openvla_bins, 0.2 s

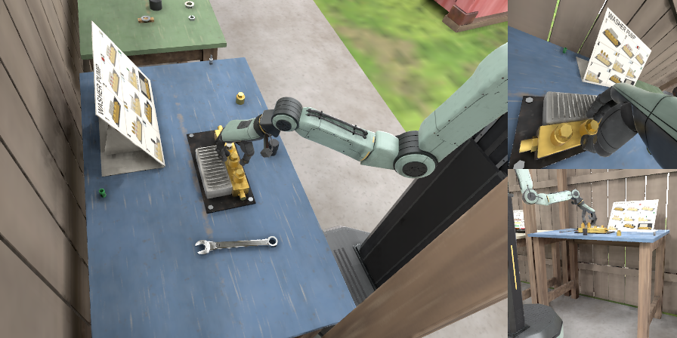R -60 -35 1125, -11 59 80, -92 -37 15, 37, tips 19 28 149, 31 84 150, 8 85 150, -13 48 80. Base. Camera 1817, 11 -59 -80

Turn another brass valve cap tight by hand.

127 128 128 133 103 94 81 128 128 128 128 128 128 128 128 128 128 128 128 128 128 128
